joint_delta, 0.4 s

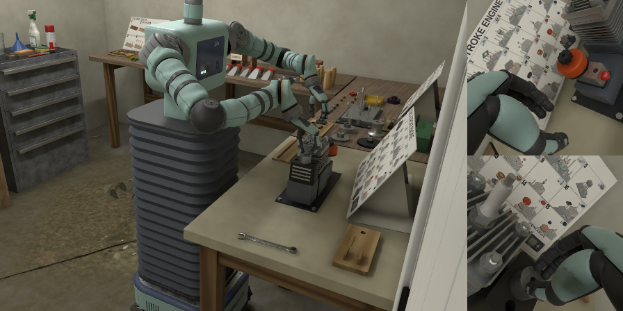R joints 59 41 -61 111 66 -104 108, 485 -87 176, 0 0 -100, 100 0 0, 13, tips 13 27 105, 18 52 105, 4 52 106. L joints 31 65 -34 127 73 -79 57, 424 218 191, -1 0 -100, -91 42 0, 29, tips 13 -18 104, 17 -60 105, 3 -61 105. Torso joints 322. Base. Camera 827 -1275 694, -41 82 -41, 89 46 3

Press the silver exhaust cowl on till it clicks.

R503500500503506490506500t500501500i500500500m500500499 L499501501502500500501501t500500500 B500500500
